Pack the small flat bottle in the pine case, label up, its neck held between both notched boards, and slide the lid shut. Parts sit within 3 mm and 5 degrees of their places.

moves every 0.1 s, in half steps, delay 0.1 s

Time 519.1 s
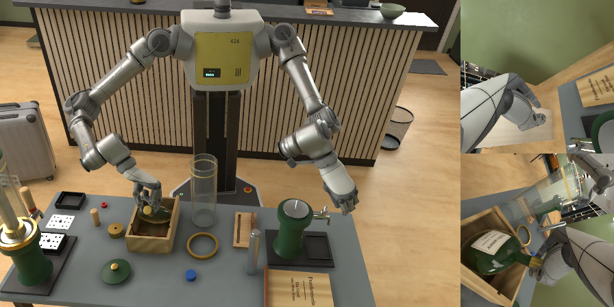C538 R441724455499587451600499496009t516534634i516570635m507548568r489547560e368685548 L586692434534593513460502592006t516465634i517433636m507453580r489457571e589680526

R500546461t503539481
R501540475t503539481
R501528496t503539481
R500518512t503539481
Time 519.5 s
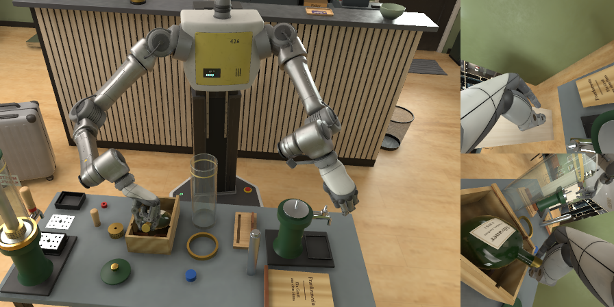C538 R441733447499587451600499495008t516534634i516570635m507548568r489547560e374690544 L586692434534593513460502592006t516465634i517433636m507453580r489457571e589680526

R502514520t503539481
R503514524498500500500t503539481
R503514524t502539481
R502510518t502539481
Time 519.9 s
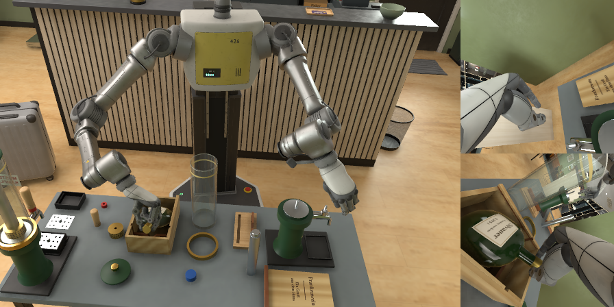C538 R441735449499587451600499495008t516534634i516570635m507548568r489547560e374691546 L586692434534593513460502592006t516465634i517433636m507453580r489457571e590680526

Rt502539481
Rt502539481
Rt502539481
Rt502539481
R500506508498502500500t502539481
R496520509498504498500t502539481
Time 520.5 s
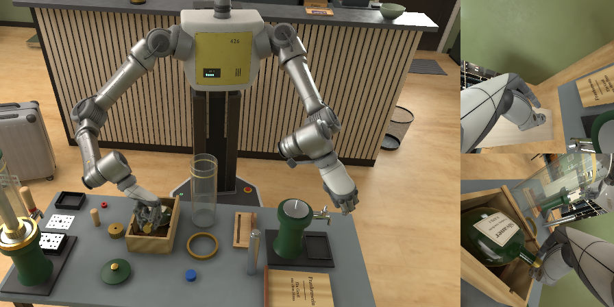C538 R441737451499587450600498495008t516534634i516570635m507548568r489547560e374692547 L586692434534593513460502592006t516465634i517433636m507453580r489457571e589680526

R495528507t502539481
R497530505t502539481
R501528504t502539481
R501526504t502539481
